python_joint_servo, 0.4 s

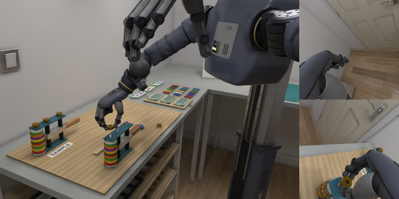R joints 49 25 -72 110 19 -90 72, 503 -36 1024, 0 0 -100, 100 0 0, 18, tips 15 29 124, 24 61 125, 7 63 126, -10 43 56, -22 42 51. L joints 70 74 -30 107 79 -98 25, 480 414 1362, 0 0 -100, -100 0 0, 96, tips 15 12 123, 21 -106 124, 4 -106 125, -13 -107 122, -28 -104 102. Torso joints 870. Camera 623 767 1423, -29 -89 -35, -96 29 4
right.servo_j([0.861, 0.428, -1.256, 1.915, 0.332, -1.569, 1.265])
right.gripper.move(0.018)
right.move_thumb(0.015, 0.029, 0.124)
right.move_index(0.024, 0.061, 0.125)
right.move_middle(0.007, 0.063, 0.126)
right.move_ring(-0.010, 0.043, 0.056)
right.move_little(-0.022, 0.042, 0.051)
left.servo_j([1.226, 1.298, -0.523, 1.872, 1.374, -1.708, 0.433])
left.gripper.move(0.096)
left.move_thumb(0.015, 0.012, 0.123)
left.move_index(0.021, -0.106, 0.124)
left.move_middle(0.004, -0.106, 0.125)
left.move_ring(-0.013, -0.107, 0.122)
left.move_little(-0.028, -0.104, 0.102)
torso.move(0.870)

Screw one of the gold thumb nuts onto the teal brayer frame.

right.servo_j([0.848, 0.427, -1.263, 1.902, 0.317, -1.552, 1.268])
right.gripper.move(0.003)
right.move_thumb(0.016, 0.039, 0.122)
right.move_index(0.023, 0.055, 0.124)
right.move_middle(0.006, 0.058, 0.124)
right.move_little(-0.021, 0.042, 0.051)
